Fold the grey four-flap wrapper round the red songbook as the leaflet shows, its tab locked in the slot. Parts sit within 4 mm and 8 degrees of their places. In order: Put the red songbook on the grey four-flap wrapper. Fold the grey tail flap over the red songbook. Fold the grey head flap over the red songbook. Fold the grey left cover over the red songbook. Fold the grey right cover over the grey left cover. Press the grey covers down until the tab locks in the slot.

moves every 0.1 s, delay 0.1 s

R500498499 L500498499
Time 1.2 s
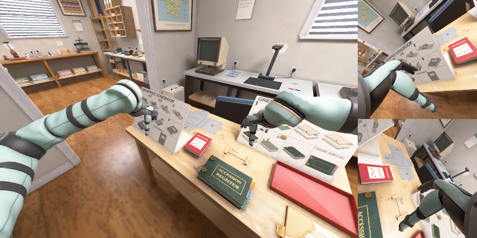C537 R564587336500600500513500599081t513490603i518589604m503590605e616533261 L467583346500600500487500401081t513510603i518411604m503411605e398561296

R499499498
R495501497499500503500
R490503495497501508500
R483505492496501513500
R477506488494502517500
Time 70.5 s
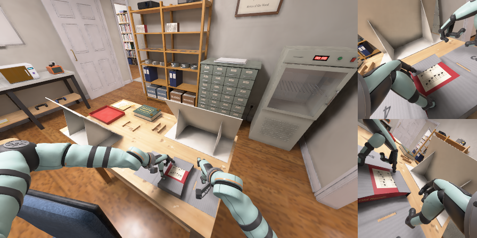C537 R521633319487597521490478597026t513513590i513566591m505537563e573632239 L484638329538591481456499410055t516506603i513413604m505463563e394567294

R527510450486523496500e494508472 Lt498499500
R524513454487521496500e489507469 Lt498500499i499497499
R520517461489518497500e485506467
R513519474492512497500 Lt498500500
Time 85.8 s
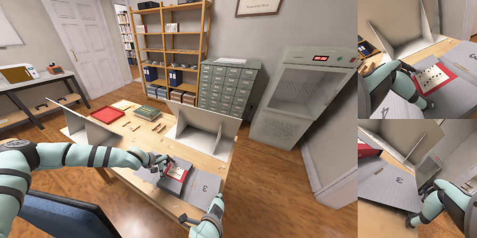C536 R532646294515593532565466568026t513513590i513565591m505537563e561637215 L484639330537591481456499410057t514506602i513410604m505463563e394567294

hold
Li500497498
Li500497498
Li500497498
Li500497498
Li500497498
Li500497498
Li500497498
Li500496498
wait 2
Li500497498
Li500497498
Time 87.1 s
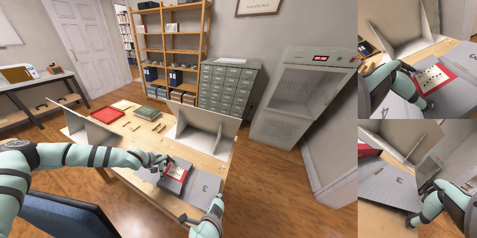C536 R532646294515593532565466568026t513513590i513566592m505537563e561637215 L484639330537591481456499410058t513507602i513410603m505463563e394567294

Li500497498
Li500497498
Li500497498
Ri501499500 Li500497498
Li500497498
Li500497498
Li500497498
Li500497498
Li500497498
Li500497498
Li500497498
Li500497498
Li500497498
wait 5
Li501497498
hold
Ri501498499
Li500497498
Li500497498
Li500497498
Li500497498
Li500497498
Li500497498
Li500497498
Li500497498
Lt499498500i500497498
Li500497498
Li500497498
Li500497498
Li500498498
Ri501498500 Lt499499501i500498498
Ri500498500 Li500498498
Li500497498
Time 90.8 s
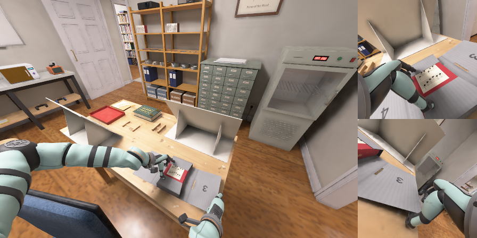C536 R532646294515594532565466568026t513513590i513566591m505537563e561637215 L484639330537591481456499410057t513507602i513410604m505463563e394567294

hold
Lt499498500
Li499497498
Li499497498
Li500497498
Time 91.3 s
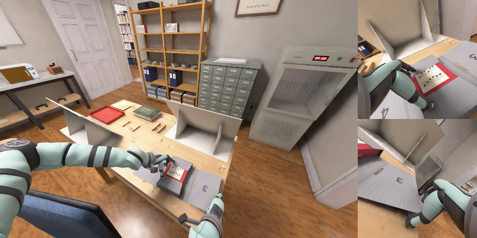C536 R532646294515594532565466568026t513513590i513566591m505537563e561637215 L484639330537591481456499410057t513506602i513410604m505463563e394567294

Li500497498
Li500497498
Li500496498
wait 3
Li500497498
Li500497498
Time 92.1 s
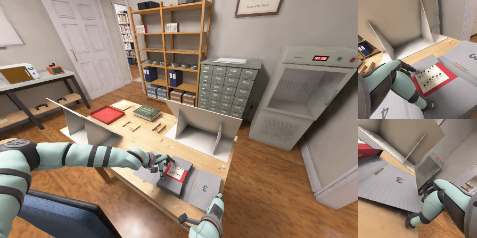C536 R532646294515594532565466568026t513513590i513565591m505537563e561637215 L484639330537591481456499410057t513506602i513410603m505463563e394567294

Li500497498
Li500497498
Li500497498
Li500497498
Li500497498
Li500497498
Li500497498
Li500497498
Ri501498500
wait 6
Ri501498499
hold
hold
hold
hold
Li500498498
hold
hold
Li501497498
Li501497498
hold
Li500497498
Li500497498
Li500497498
Li500497498
Li500497498
Li500497498
Ri501498500 Li500497498
Li500497497
hold
hold
hold
hold
Li499497497
hold
hold
hold
Lt500499500
Li500497498
Li500497498
hold
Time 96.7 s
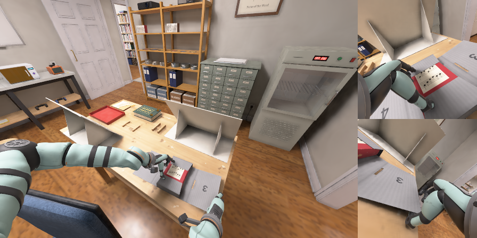C536 R532646294515594532565466568026t513513590i513565591m505537563e561637215 L484639330537591481456499410057t513507602i512410603m505463563e394567294

Li500497498
Li501496498
hold
hold
Li500497498
Li500497498
Li500497498
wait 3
Li499497498
hold
Li499497498
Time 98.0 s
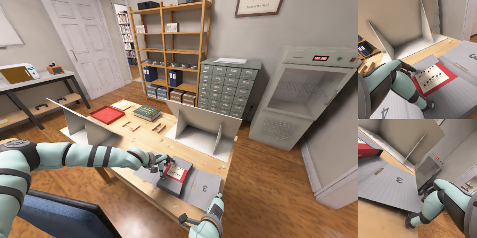C536 R532646294515594532565466568026t513513590i513565591m505537563e561637215 L484639330537591481456499410058t514507602i513410603m505463563e394567294

Li500497498
Li500497498
Li500498498
L501500498i500498498
L500500497i500498498
L500500497i500497498
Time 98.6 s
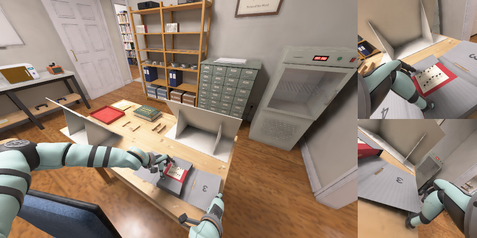C536 R532646294515594532565466568026t513513590i513565591m505537563e561637215 L484638329537591481456499410057t513506602i513410603m505463563e394567294

Ri501499499 L500500497i500497498
Li500497498
Li500497498
Li500497498
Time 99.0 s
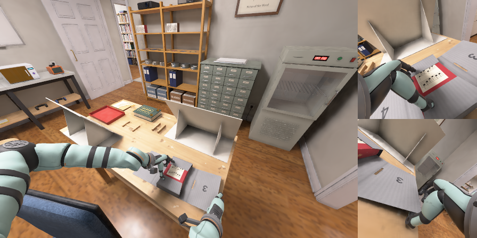C537 R532646294515594532565466568026t513513590i513566591m505537563e561637214 L484638329538591481456499410056t513505602i513410603m505463563e394567294

Li500497498
Li500497498
Li500497498
Li500497498
Ri501498500
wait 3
Ri500498500
hold
Li501497498
Li501497498
Ri501498500 Li501497498
Li500497498
Lt501500500i500497498
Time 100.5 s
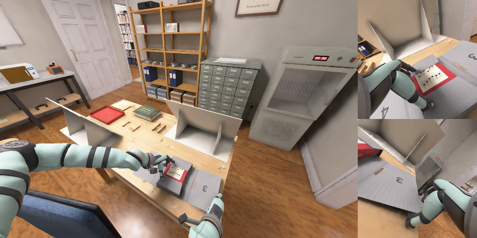C537 R532646294515594532565466568026t513513590i513565592m505537563e561637214 L484638329538591481456499410056t513505602i513410603m505463563e394567294

Li500497498
Li500498498
Li500498498
Li500498498
hold
hold
Li499497498
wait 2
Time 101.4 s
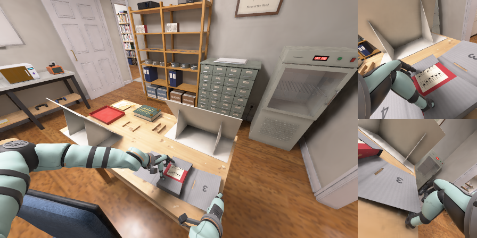C537 R532646294515594532565466568026t513513590i513565592m505537563e561637214 L484638329538591481456499410056t514505602i513410604m505463563e394567294

Li500497498
Li500497498
Li500497498
Li500497498
Li500497498
Li500497498
hold
hold
Li501496498
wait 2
Li500497498
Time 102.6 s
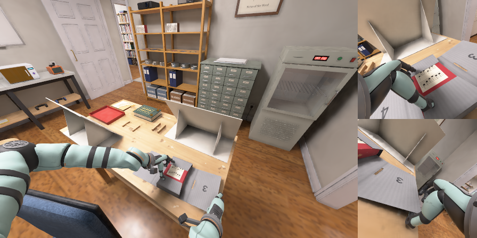C537 R532646294515594532565466568026t513513590i513565592m505537563e561637214 L484638329538591481456499410056t514505602i513410603m505463563e394567294

Li500497498
Ri500499499 Li500497498
Li500497498
Li500497498
Li500497498
Li500498498
Li500498498
Li500498498
Li500497498
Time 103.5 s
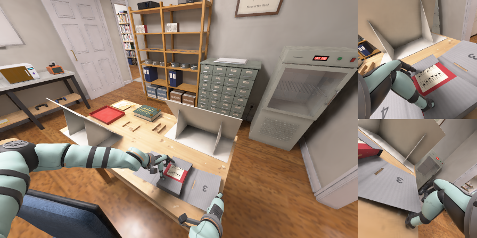C537 R532646294515594532565466568026t513513590i513566591m505537563e561637214 L484638329538591481456499410056t514506602i513410603m505463563e394567294

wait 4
Li499497498
Ri501498500
hold
Li500497498
Li500497498
Ri500498500 Li500497498
Li500497498
Lt499500500i500497498
Li500497498
Li500497498
Li500497498
Li500497498
Li500497498
Li500497498
hold
hold
hold
Li501497498
Li501497498
Li501497498
Li500497498
Li500497498
Li500497498
Li500497498
Li500497498
Li500497498
Li500497498
Li500498498
Li500498498
Ri501499499 Li500497498
Li500497498
hold
hold
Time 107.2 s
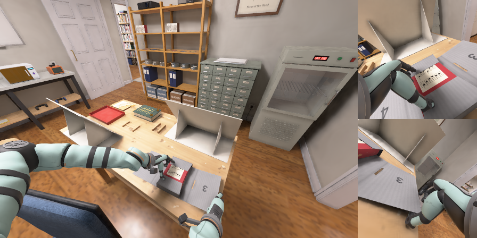C537 R532646294515594532565466568026t513513590i513566591m505537563e561637214 L484638329538591481456499410056t514506602i513410604m505463563e394567294

hold
Li499497498
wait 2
Ri500498500 Li500497498
Li500497498
Li500497498
Li500497498
Ri500499500 Li500497498
Li500497498
hold
Li501497498
Li501497498
Li501496498
Re505500506
Re515499517
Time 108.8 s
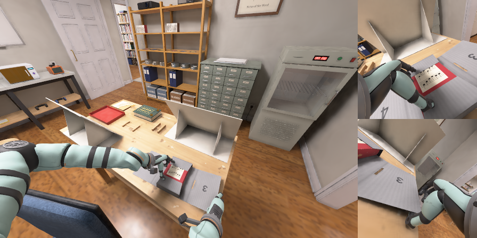C537 R532646294515594532565466568026t513513590i513566591m505537563e561637214 L484638329538591481456499410056t514506602i513410603m505463563e394567294

Re521498525 Li500497498
Re521496528 Li500497498
R500497500499500502500t499498500i501500500e517495526
R500482501493499511500e501498515
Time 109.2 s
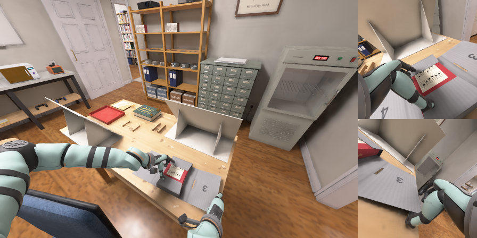C537 R532645294515593532565466568026t513513590i513565591m505537563e569635223 L484638329538591481456499410057t514506602i513410603m505463563e394567293

R497465504486498521500t500499500i500501500e475502503
R489459509489494526500e465502505 Li499498498
R480460514496491528500i499501500e472499515 Li499498498
R472466518500492525500e474496522 Li499498498
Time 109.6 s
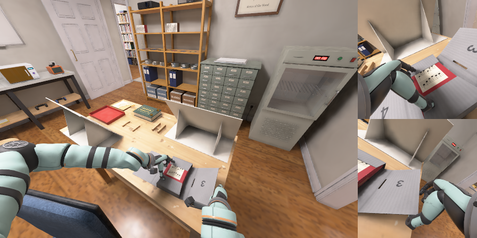C537 R527632297482597518566498575028t513512590i513566591m505537563e562636227 L484638329538591481456499410057t514506602i513410603m505463563e394567293

R467472520501494519500i500501500e478493527
R465480519500495513500e489490533 Li500497498
R464489517500497509500e501488536
R469501515502500504500t500499500e511490530
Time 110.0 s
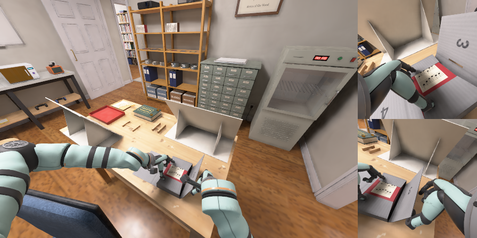C537 R511621305456589515557515581028t513512590i513567591m505537563e552633239 L484638328538591481456499410056t514506602i512410603m505463563e394567293

R476512512505503500500e515492521
R482517509507504496500e515494515
R486517507509504494500 L500499498i501497498
R486513507509502494500 L500498499i501497498
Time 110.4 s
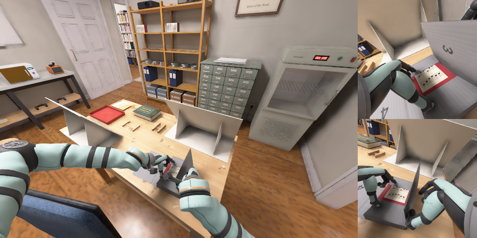C537 R500626311459588523561507579029t513511590i513567591m505537563e556629249 L484638328538591481456499410056t514506602i512410603m505463563e394567293

R485509507508500495500 L499497500
R486508506508499496500 L495497501501499500500i500497498
R487508505507499496500 L491498503i500497498
R490507503506497495500t501500501 L488498505
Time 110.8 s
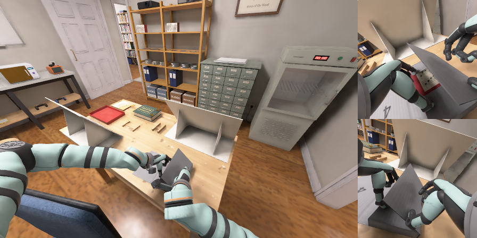C537 R494631314466587535561492579029t513511590i513567591m505537563e557626254 L482638329538591482457500410056t514506602i513410603m505463563e393567292

R492507503506495495500 L484496507t498497501i499500499
R495508505506494494500t501501500e510490516 L478493509i499500499
R497509507504493494500 L475490510t499498503i499503501
R500507511502492494500t500501500 L481492507t500501502i500502501
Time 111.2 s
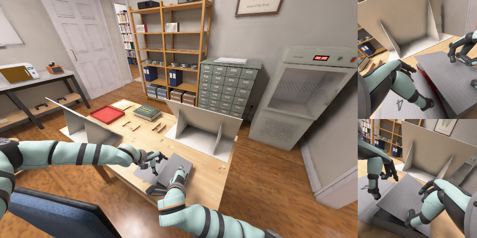C537 R491635317471587540554480582028t514511591i513567591m505537563e559623259 L474636333538591482457500410053t513504603i513413604m505463563e390562290

R504505515502492494500 L489496502501500502500t500500501i500502501
R504506513501493495500 L489500500502501505500t500497500i500502500
R503506509500495496500t499500500 L486501500502502506500t500493500i500505501m500500498
R502504505 L484500500503502506500t500499499i500503500m500500499
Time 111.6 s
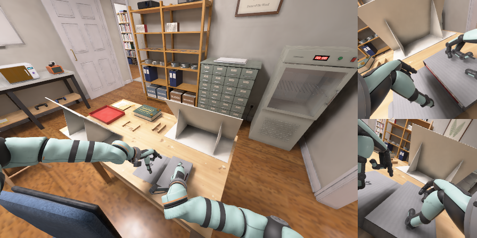C537 R491638323474589539542474587028t514512591i513567591m505537563e564618266 L467635334534593483456500410050t512503605i513417606m505463563e388557288

L483501500503502506500t500499496i500501498
Rt497500500 L483502501502502506500t500499495m500500501
L483502502502501507500t500497494i500500495
L484501502503501507500t500497495i500502494
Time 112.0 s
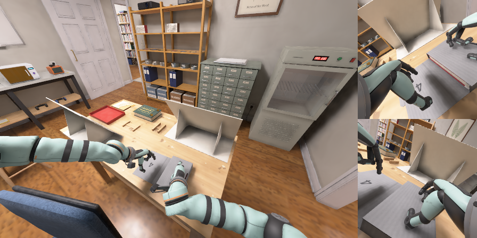C536 R492639324475589538541475588028t515512591i513567591m505537563e565617268 L458636336525596486454499411044t513499601i513421605m505463562e386554287

Rt496500500 L483501502503502506500t500496494i500504494
R501503500501500499500 L482501501503502507500i500504494
Rt495500500 L483501501503502507500t500496495i500504494
L484501501502502506500t500497496i500504494e498493497
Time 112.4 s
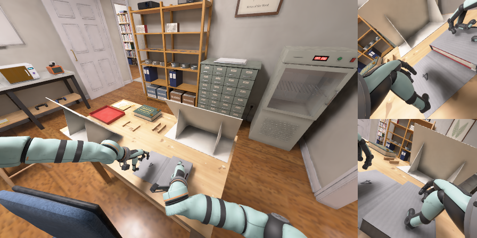C537 R492639324475589537541475588028t515511590i513567591m505537563e565617268 L450638336515598490451499413037t513494595i513426598m505463562e384552284

R502503501t495500500 L483501501502501506500t500498499i500501500e498494497
Rt495500500e501497503 L483501501503501507500t500496499i500503500m500500498e497496496
L484502501503502507500t500496498i500504497m499500500
Rt494501500 L486506501502502506500t500496498i500504496m500500501
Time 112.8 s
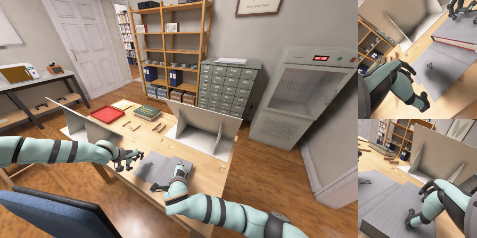C537 R492639324475589538541475588029t514511591i513567591m505537563e565616268 L442639337505600494449498414032t513491592i513429595m505463562e383550283

L489512500502501505500t500497498i500502497m500500501
R502503500 L494515500502501503500t500498499i500499499
Rt494501500 L498516500t500496499i500502499m500500499
L501512500t500499500i500502500m500500499
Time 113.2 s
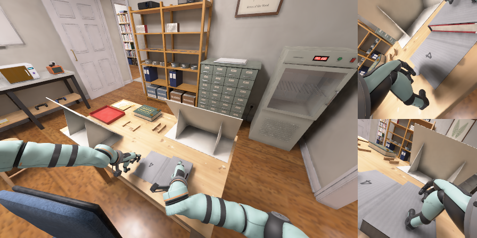C536 R492639324475589538541475588028t514511591i513567591m505537563e565616268 L437645337499600497448497415027t513487590i513432591m505463563e382553282

L501508499500500501500i500502500
L502504499t500499500i500503500m500500498
L504502498t500501500i500501500m500500501
L506501497m500500501
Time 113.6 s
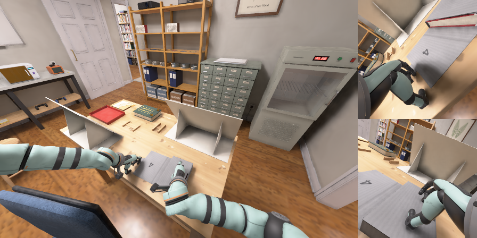C536 R492639324475589538541475588028t513511591i513567591m505537563e565616268 L438648337499600497448497415024t513486590i513435591m505463561e383556283

Rt494501500 L507501496i500499501
L506501497i500498501
hold
L503501498i499498502
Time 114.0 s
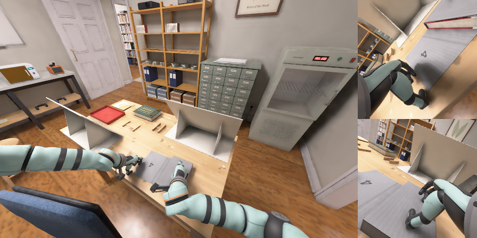C536 R492639324475589538541475588028t513512590i513567591m505537563e565616269 L439649337499600497448497415024t513487590i514436590m505463562e383557283

Rt494500500 Li499497502
hold
Li499497502
hold
L503500497499500500500i499496502
L503499496
L503499497501502500500i499497502
L502498499503505499500
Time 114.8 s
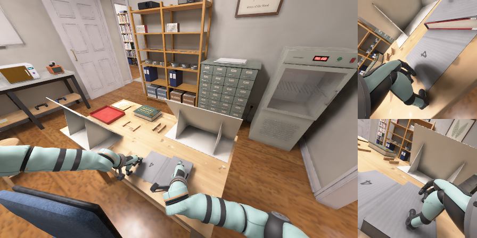C536 R492638324475589538541475588028t512512591i513567591m505537563e565616268 L440648336499600497449497414025t513487590i513434591m505463562e383557283

Rt496499500 L502497499507506497500
L502497498511505495500
L504496497516501492500i500499500
L505494496519496489500
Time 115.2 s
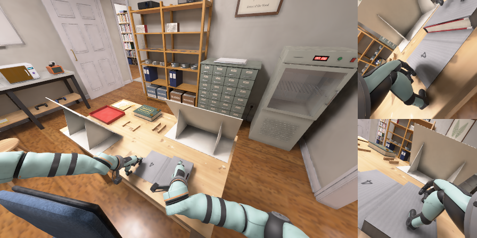C537 R492638324475589538541475588028t512512590i513567591m505537563e565616268 L439648336503600508443508418026t513487590i513433593m505463562e379560278

Rt498499500 L505494495515486489500i500500499
Rt499498500 L507496494508477489500i500501499
L508497496502475490500
L507498497499476491500i500502499e505524496
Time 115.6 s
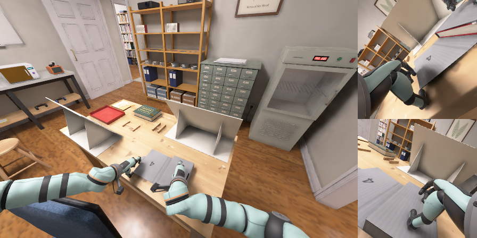C536 R492638324475589538541474588027t511513590i513567591m505537563e566616269 L442646335514595529464532413026t513487590i513432592m505463562e374576266

Rt500497501 L505499498499484494500e505516499
L503499499500493498500e503508500
Lt501500500i500501500
Rt500497500
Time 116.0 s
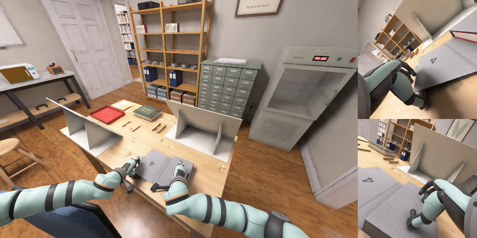C536 R492639324475589538541474588027t512512591i513567591m505537563e565616269 L443646335515594532489533406026t513487590i513434591m505463562e375583264

hold
hold
Rt500496500
L500498500501498500500t500502501i500498500
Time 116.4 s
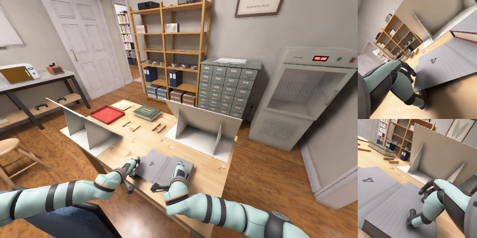C536 R492639324475589538541474588027t512512590i513567591m505537563e565616269 L443646335515594532489534406025t513487590i513435591m505463562e375583264

L498489502503485505500t499502501
Rt501496500 L496477504505471510500
L502467501499474508500t500501500
L510461495491485502500t499500499e515508519
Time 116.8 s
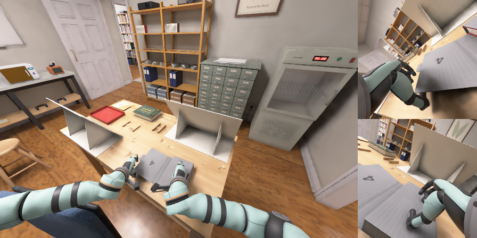C536 R492639324475589538541474588028t512512590i513567591m505537563e565616269 L442641336500593537508537408028t513489591i513433591m505463562e378590266

L520459490487494499500e514499524
L529460487487500499500t500500499e519501527
L533466486489505499500e522502526
Rt501496500 L531475487491508499500t501499500e519500522
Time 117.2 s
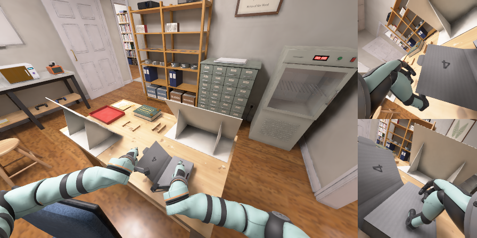C537 R492638324475589538541474588028t513512591i513567591m505537563e565616268 L449624332496598522519522404028t512489590i513433591m505463562e385592274

L513488495495508500500t501499500i500501500
L491499505500508500500t501498500i500502500
L476505511502513499500t500498500i500503500
L471507515504521499500t501494499i501506498m500500498
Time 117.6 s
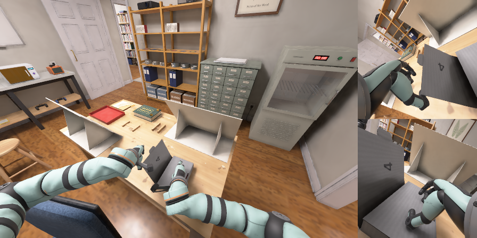C537 R492638324475589538541474588028t513511591i513567591m505537563e565616268 L454619330499599515508515401027t513488590i513433591m505463562e386590277

L477507515505529499500t500499500i500501500m500501500
L486506513505536498500t500501500i500499500m500500501
L492505511505539497500m500500501
L496505510505540497500e494459502
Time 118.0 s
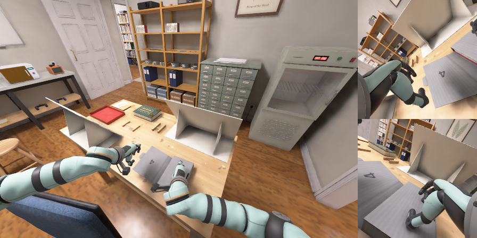C536 R492638324475589538540474588028t513512591i513567591m505537563e565616269 L446623336507598519467521408023t513485590i513436591m505464562e373577265

Rt501495500 L498503509504533497500e502461514
L498501510502523497500e506477516
L499502509501519498500e506503511
L502502507501520499500e505525505
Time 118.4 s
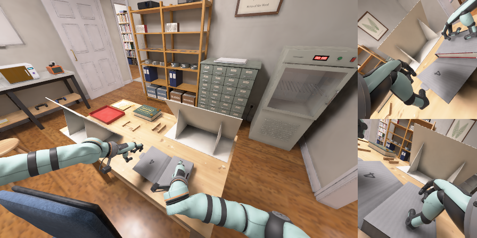C537 R492638324475589538541474588028t513511591i513567591m505537563e565616268 L445625340520596517428526435025t513487590i513435591m505463562e373563268

L504505508501527499500e512541511
L506507510500535498500e523543523
L508507511500539498500
L508506511501538498500
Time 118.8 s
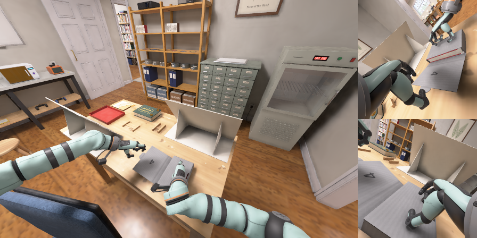C536 R492638324475589538540474588028t513512591i513567591m505537563e565616269 L446628344527596508409528470025t513487590i513435591m505463562e379577274

Rt501496499 L507504508501529499500
L505502505500519501500e528510523
L502501503500511501500e519508514
Rt500496499 L501500501500504501500
